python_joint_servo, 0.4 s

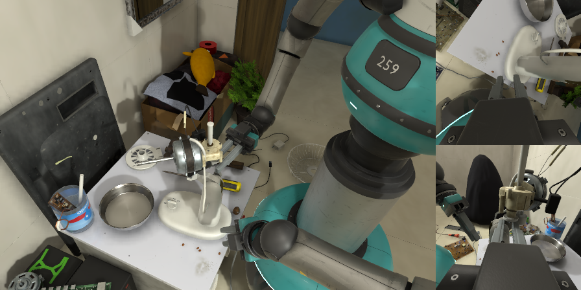R joints -35 45 -31 82 25 55 0, 216 -210 210, 87 50 -7, 50 -87 -1, 15. L joints 12 24 -68 91 33 -41 50, 238 -75 106, 12 -56 -82, -13 -83 54, 20. Torso joints 13. Camera 431 223 752, -32 -64 -70, -92 40 6
right.servo_j([-0.614, 0.777, -0.533, 1.435, 0.429, 0.968, -0.004])
right.gripper.move(0.015)
left.servo_j([0.208, 0.411, -1.189, 1.587, 0.584, -0.720, 0.877])
left.gripper.move(0.020)
torso.move(0.013)

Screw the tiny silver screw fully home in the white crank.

right.servo_j([-0.710, 0.608, -0.420, 1.512, 0.545, 0.896, -0.181])
left.servo_j([0.208, 0.411, -1.189, 1.588, 0.582, -0.721, 0.877])
